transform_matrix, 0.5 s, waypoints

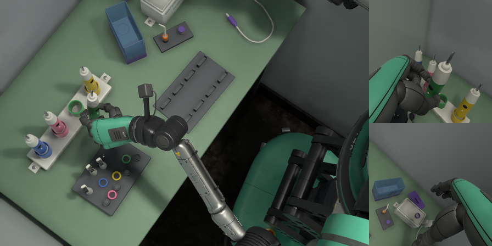R 575 -224 354, 0 0 -100, 100 0 0, 96, tips 15 -12 123, 21 106 124, 4 106 125, -13 107 122, -28 104 102. L 656 128 177, 64 -37 -67, -60 -79 -14, 12, tips 15 -28 124, 16 -66 125, 6 -45 63, -10 -42 56, -22 -42 51. Base. Camera 344 348 1309, 9 -24 -97, -91 -42 2
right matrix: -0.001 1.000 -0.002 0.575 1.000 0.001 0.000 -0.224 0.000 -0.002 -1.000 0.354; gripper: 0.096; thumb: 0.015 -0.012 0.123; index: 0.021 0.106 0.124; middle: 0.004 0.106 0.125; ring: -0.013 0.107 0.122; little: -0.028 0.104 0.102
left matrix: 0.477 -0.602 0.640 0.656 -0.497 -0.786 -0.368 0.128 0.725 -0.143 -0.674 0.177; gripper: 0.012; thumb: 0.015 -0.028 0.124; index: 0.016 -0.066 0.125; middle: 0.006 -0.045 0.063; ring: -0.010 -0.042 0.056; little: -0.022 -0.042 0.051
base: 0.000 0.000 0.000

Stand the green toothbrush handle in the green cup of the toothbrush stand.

left matrix: 0.560 -0.484 0.672 0.690 -0.317 -0.875 -0.366 0.142 0.765 -0.008 -0.643 0.163; gripper: 0.000; thumb: 0.016 -0.041 0.120; index: 0.017 -0.053 0.121; middle: 0.007 -0.044 0.063; ring: -0.010 -0.042 0.057
